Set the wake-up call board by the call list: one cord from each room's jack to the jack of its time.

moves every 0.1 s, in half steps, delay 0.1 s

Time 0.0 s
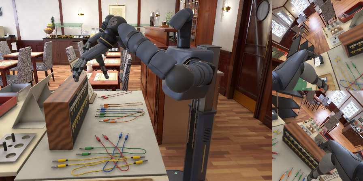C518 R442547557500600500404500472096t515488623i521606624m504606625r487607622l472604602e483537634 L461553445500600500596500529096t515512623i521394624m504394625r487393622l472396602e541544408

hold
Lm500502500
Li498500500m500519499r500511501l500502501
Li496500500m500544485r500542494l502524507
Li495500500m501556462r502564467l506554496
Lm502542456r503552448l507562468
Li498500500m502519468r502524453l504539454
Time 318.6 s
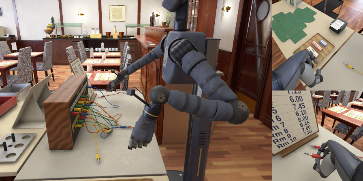C518 R444644669463585463445512582001t517535606i519557608m506545563r490542556l478542551e545560671 L502614426473582550530458586011t518471607i518434607m506457574r490459566l479461560e602583430

R586494442476516487500t503517491i502483489
R579498437475516486500t503517490
R567498434472516485500i504483489
R556496431470518487500
R543496430470518487500
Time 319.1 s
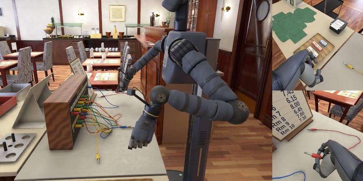C518 R468641651467579448464540584001t518535605i519557608m506545563r490543556l478542551e552546676 L502614426473582550530458586011t518471607i518434607m506457574r490459566l479461560e602583430

R532498430472518488500
R521498430470518490500
R514496428469518491500t502513494i503486492
R502494428470518493500t501509497i502490495m500501499l500501499
R490496429472518494500t501507497i502491495
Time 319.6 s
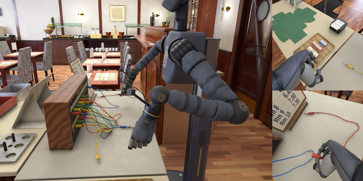C518 R474640630463566434483565574001t518535605i518557608m506545563r490543556l478542551e553545676 L502614426473582550530458586011t518471607i518434607m506457574r490459566l479461560e602583430

R463498436473516495500
R434502447476514495500t501508496l501500500
R411502463483510497500e458572474
R401504479492506500500e447566468
R400506480496504501500t501509496i501490494m500499501
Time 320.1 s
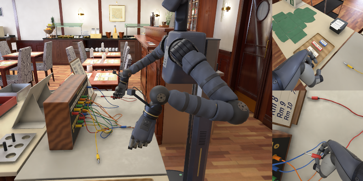C518 R458639616456552427495580560002t518534606i519557608m506546562r490543555l478542550e547561671 L502614426473582550530458586011t518471607i518434607m506457574r490459566l479461560e602583430

R407510473497502500500t502511495i502488493
R420508472t502513494i503487492
R434508472t502515492i503485490
R451508475t502517491i503483489
R465506481t502516492i504484490
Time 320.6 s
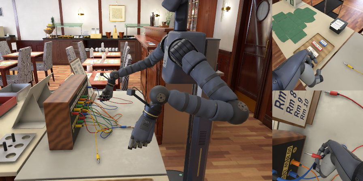C518 R435642608456551426495581558001t518535606i518557608m506545563r490543555l478542550e531576660 L502614426473582550530458586011t518471607i518434607m506457574r490459566l479461560e602583430

R482502490t502514493i503486491
R494500497t501509496i502490495m500501499
Ri502491495
hold
Rt501509496
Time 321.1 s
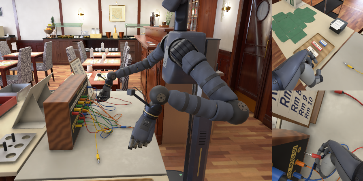C518 R432642607455551426496581559002t517534606i519557609m506546562r490543555l478542550e527578656 L502614426473582550530458586011t518471607i518434607m506457574r490459566l479461560e602583430

R499500501499500499500
R494504503500500492500
R491506503502500487500
hold
R500502500500498497500
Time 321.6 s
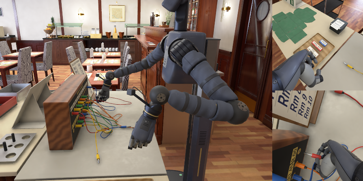C518 R431643607458553427500581559002t517534606i519557609m506546562r490543555l478542550e524579655 L502614426473582550530458586011t518471607i518434607m506457574r490459566l479461560e602583430

hold
hold
R492500500
R484502498
R484500498
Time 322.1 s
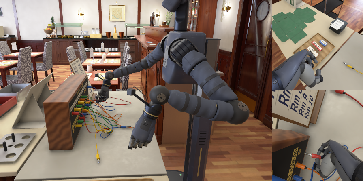C518 R430643607459554426500581559002t517534606i519557609m506546562r490543555l478542550e523579654 L502614426473582550530458586011t518471607i518434607m506457574r490459566l479461560e602583430

R484498501
R484498498
R487498498
R489496500
R487496501
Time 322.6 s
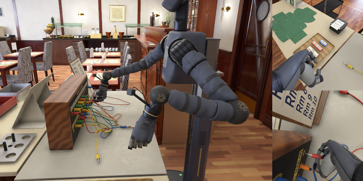C518 R426643607459554426500581559002t517534606i519557609m506546562r490543555l478542550e520579652 L502614426473582550530458586011t518471607i518434607m506457574r490459566l479461560e602583430

R489494500
R490492498
hold
Rt501510496i501489494m500499501
Rt502512495i502487493
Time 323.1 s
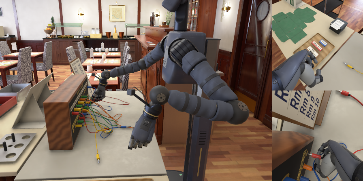C518 R424642607459554426500581559002t517534606i519557609m506546562r490543555l478542550e518579651 L502614426473582550530458586011t518471607i518434607m506457574r490459566l479461560e602583430

Rt501511495i502488493
R497500500
R492498500t502512494i503487492
R483496500t502514493i503485491
R479492498t503516491i504483489
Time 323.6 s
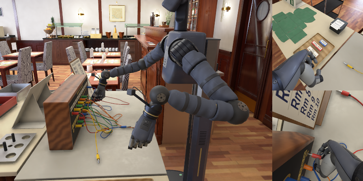C518 R423642607459554426501581559001t517535606i518557608m506545563r490543555l478542550e518579650 L502614426473582550530458586011t518471607i518434607m506457574r490459566l479461560e602583430

R480490497t503517490i504482488
R483494494t503518490i504481488
R480496491
R480500491
R477504494
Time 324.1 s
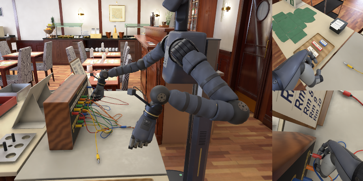C518 R421642606460554426501581559001t516536605i518558608m506545563r490543555l478542550e515579648 L503614426473582550530458586011t518471607i518434607m506457574r490459566l479461560e602583430

R476504498
R477504503
R477502505
R476500507
R474496508
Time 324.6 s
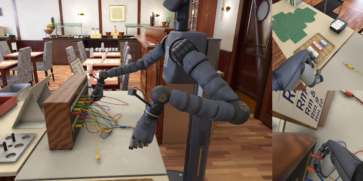C518 R419642606459554426501581559001t515535605i518557608m506545563r490543555l478542550e514580647 L503614426473582550530458586011t518471607i518434607m506457574r490459566l479461560e602583430

R474492505
R476494501
R483498497
R497498500
R507498502
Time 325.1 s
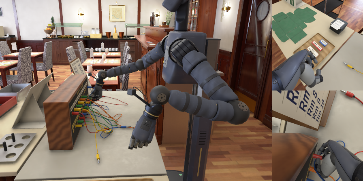C518 R418642607459554426501581559001t515535605i518557608m506545563r490543555l478542550e513579646 L503614426473582550530458586011t518471607i518434607m506457574r490459566l479461560e602583430

R507498499
R506498500500500500500
R504498501t503514493i503485491
Rt503515492i503484490
L500500500
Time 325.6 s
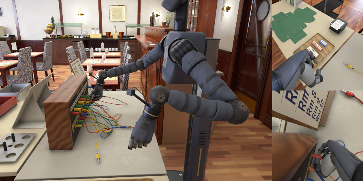C518 R418642606459554426500581559001t516535606i518557609m506545563r490543555l478542550e514579648 L502614426473582550530458586011t518471607i518434607m506457574r490459566l479461560e602583430

Rt502511495i502489493m500500502r499499502l500499502
Rt501501500i499500497m500499506r500498506l501497504
Rt501494501i498507498m500497509r500499506l501497509
Rt501493502i497508499m500499508r500498508
R501500499t500493502i498508500m500500506
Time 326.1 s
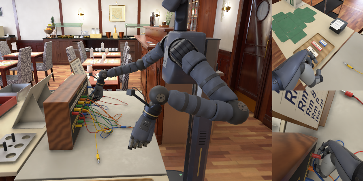C518 R418642607459554426501581559003t517534606i519560608m506543568r490541560l479539555e515579648 L502614426473582550530458586011t518471607i518434607m506457574r490459566l479461560e601583430

Rt500497500i499503500
Rt500500499
Ri500499500 L501500499
hold
R501498501
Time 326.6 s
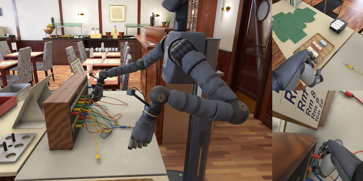C518 R419642606459554426500581559011t518528607i517566608m506543574r490540566l479539560e515579648 L502614426473582550530458586011t518471607i518434607m506457574r490459566l479461560e602583430

R513492510
R527484522503500500500
R543474530506500500500
R555466536507502502500
R557468553516504502500
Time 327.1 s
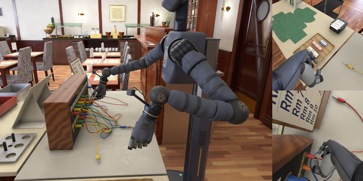C518 R426637612458556428500579561011t518529607i517566608m506543574r490540566l479539560e520577653 L502614426473582550530458586011t518471607i518434607m506457574r490459566l479461560e602583430

R554480570523506500500
R536496583528506500500
R519508591533506502500
R513512594535508502500
R510514593535508502500
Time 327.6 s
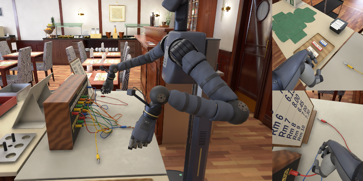C518 R436635634454571447504561579011t518529607i517566608m506543574r490540566l479539560e531567664 L502614426473582550530458586011t518471607i518434607m506457574r490459566l479461560e602583430

R510514593534508500500
R511516595534508500500
R511514595535508502500
R510514593535506502500
R509518589535506502500
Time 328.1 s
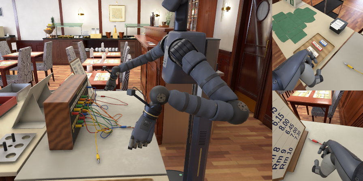C518 R439640662450583477509532594011t518529607i517566608m506543574r490540566l479539560e534565667 L502614426473582550530458586011t518471607i518434607m506457574r490459566l479461560e602583430

R506522584534506500500
R502532565531506500500
R497538545525506500500
R493540524518504499500
R491534511514502500500e475518480
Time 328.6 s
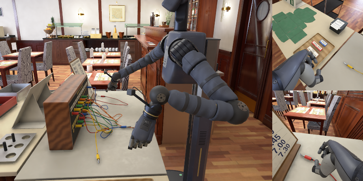C518 R439648681449586503514504599011t518529607i517566608m506543574r490540566l479539560e532570664 L502614426473582550530458586011t518471607i518434607m506457574r490459566l479461560e602583430

R494520503e482504490
hold
hold
hold
R484504501500502500500
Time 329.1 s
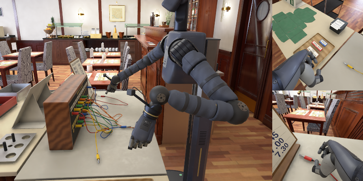C518 R438652682449586507514500599011t518529607i517566608m506543574r490540566l479539560e529572661 L502614426473582550530458586011t518471607i518434607m506457574r490459566l479461560e602583430

R469510502500504500500
R463516502500506500500
R467520504500506500500
R479524501e465506475
R493528501e472500483
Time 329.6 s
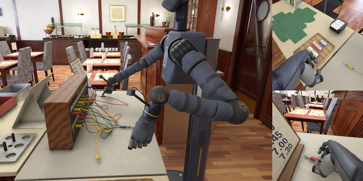C518 R431656683449586509518500598011t518529607i517566608m506543574r490540566l479539560e522576655 L502614426473582550530458586011t518471607i518434607m506457574r490459566l479461560e602583430

R499526501e480502486
R500524500e487504487
R500518500e490504490
R500512500e493502493
hold
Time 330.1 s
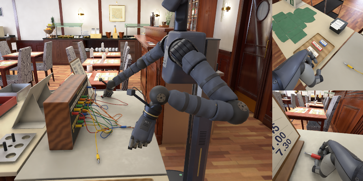C518 R430662683449586509518500598011t518529607i517566608m506543574r490540566l479539560e516577651 L502614426473582550530458586011t518471607i518434607m506457574r490459566l479461560e602583430

hold
hold
Rt500503500i501496500
Rt500504500i501495500
hold
Ri500495500
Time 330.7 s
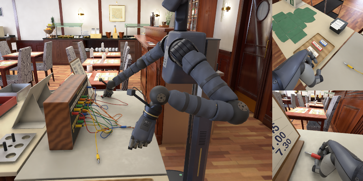C518 R430662683449586509518500598008t518530606i518563608m506543574r490540566l479539560e516577651 L502614426473582550530458586011t518471607i518434607m506457574r490459566l479461560e602583430

Rt499502500i500495500
Rt499502500i500495500
Rt500501499i501497499
Rt501509495i502491495m500500498r500500498l500500498
Rt501516491i503485490m500500497r500500497
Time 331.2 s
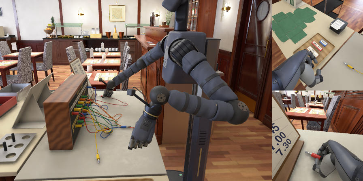C518 R430662683449586509518500598003t518532607i518558608m506543574r490540566l479539560e516577651 L502614426473582550530458586011t518471607i518434607m506457574r490459566l479461560e602583430

Rt501514493i502487493m500500497l501500497
Rm500500497r500500497
Rt501512495m500500497r500500497l501501497
Rt501511495i500489494m500500497
Rt501509496i499491495m500500497r500500497l500500498
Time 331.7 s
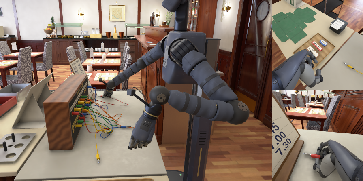C518 R430662683449586509518500598001t518534606i522557608m506543570r490540561l479539556e516577651 L502614426473582550530458586011t518471607i518434607m506457574r490459566l479461560e602583430

Rt501511495i499489494m500500497r500501497l500500498
R500500500t501513493i499487492m500500497l500500498
R500482500t502515492i501485491m500500497r500501498l500501498
R500458500497500500500t502514492i501486491r500501498l500501498
R500434500496498501500t502509495i502490494m500501498
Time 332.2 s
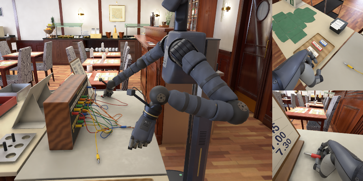C518 R430661683449586509518500598001t517535606i519557608m506543565r490541558l479540553e516576652 L502614426473582550530458586011t518471607i518434607m506457574r490459566l479461560e602583430

R504422493493496501500t502509496i502491495r500501499l500501499
R516420468489496503500t502510495i502489494m500501499r499501499l500501499
R528424442486496503500t501513494i500487493r499502499
R533434428484496501500t502514492i502486491 L500500500
R536442420484494501500t502516491i501484490
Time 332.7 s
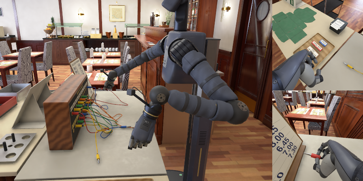C518 R433643678448585502516507598002t517534606i520557608m506545563r490542556l478542551e526563664 L502614426473582550530458586011t518471607i518434607m506457574r490459566l479461560e602583430

R538450413484494501500t503518489i500483489
R537454411484494501500
R534456409484494501500
R530458407483494500500
R525462406483494500500
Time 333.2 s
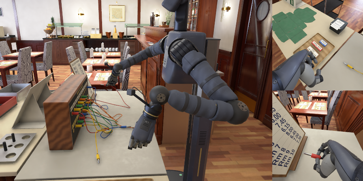C518 R444626652447584486510522597001t516534606i519557608m506545563r490543555l478542551e533556670 L502614426473582550530458586011t518471607i518434607m506457574r490459566l479461560e602583430

R523464403484494501500
R517468400483494500500
R513470398483494500500
R507474398483494500500e465514481
R503478397483494500500t503516491i502485490
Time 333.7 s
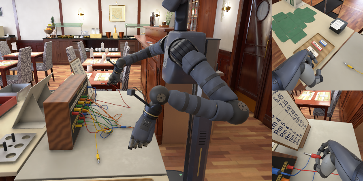C518 R450616624448580471505537593001t516535606i519557608m506545563r490543555l478542551e530557668 L502614426473582550530458586011t518471607i518434607m506457574r490459566l479461560e602583430

R499484395483494500500t503514492i502486491
R493486395483494500500t502510495i501490495m500501499
R486490397483494500500t502508496i501492496
R480496396483494500500
R474502399483494500500i501492495
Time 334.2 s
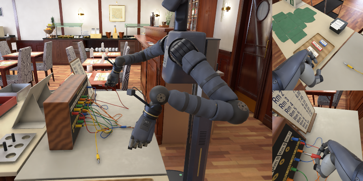C518 R449611594450574456500551586002t516534606i519557608m506545562r490543555l478542551e517565659 L502614426473582550530458586011t518471607i518434607m506457574r490459566l479461560e602583430

R467508406482494498500
R461518423483494500500
R458524443486494500500t501509495i501491495m500499501
R461528468489494500500t501511494i502489493
R469524488492496500500t502513493i503487492
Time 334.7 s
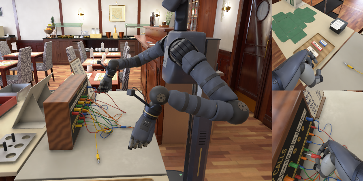C518 R439615570453567442496564577002t516534606i518557608m506545562r490543555l478542551e506573644 L502614426473582550530458586011t518471607i518434607m506457574r490459566l479461560e602583430

R484514498t502514492i503486491
Ri503487492
Rt501509496i502491495m500501499
Rt501508496
R499500501
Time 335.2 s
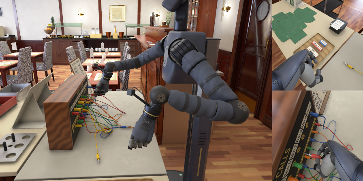C518 R435618568454565439495567574001t516534606i518557608m506545563r490543555l478542551e505574642 L502614426473582550530458586011t518471607i518434607m506457574r490459566l479461560e602583430

R486500505
R477500508
R477500505
R480498500
R484498498
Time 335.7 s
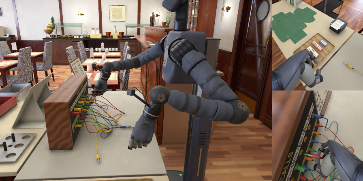C518 R432618570454565439495567574002t516534606i519557608m506546562r490543555l478542551e504574642 L502614426473582550530458586011t518471607i518434607m506457574r490459566l479461560e602583430

R487498498
R489498497
R489496497
R489494497
R492494497t501509495m500499501
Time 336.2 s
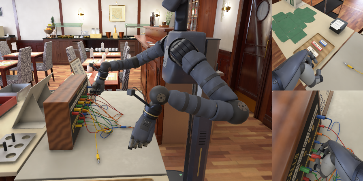C518 R427618569454565439495567574002t516534606i519557608m506546562r490543555l478542551e502573640 L502614426473582550530458586011t518471607i518434607m506457574r490459566l479461560e602583430

R494496497t501511494i502489494
Rt501513493i502487492
R499498499499500501500t501514492i502485491
Rt502516491i501484489
R499498499t502517490i502482488
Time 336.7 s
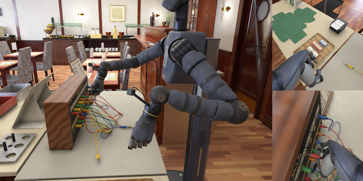C518 R426617569454565439495567574001t516535606i520558608m506545563r490543555l478542551e501573639 L502614426473582550530458586011t518471607i518434607m506457574r490459566l479461560e602583430

R492498497
R483496497i504482488
R480490497
R482490496
R483492491
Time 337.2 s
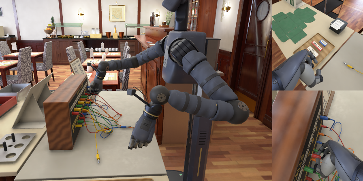C518 R424617568454565439496567574001t516535605i518558608m506545563r490543555l478542551e500573638 L502614426473582550530458586011t518471607i518434607m506457574r490459566l479461560e602583430

R483496488
R482500490
R479504493
R477506497
R477504500t505516492
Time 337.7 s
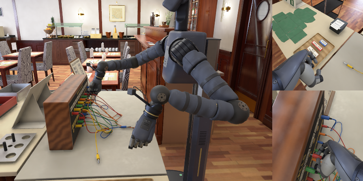C518 R423617568454565439496567574001t514536604i518558608m506545563r490543555l478542551e499573636 L503614426473582550530458586011t518471607i518434607m506457574r490459566l479461560e602583430

R479502504
R479500507
R477496505
R479492504
R482494501 L496500501
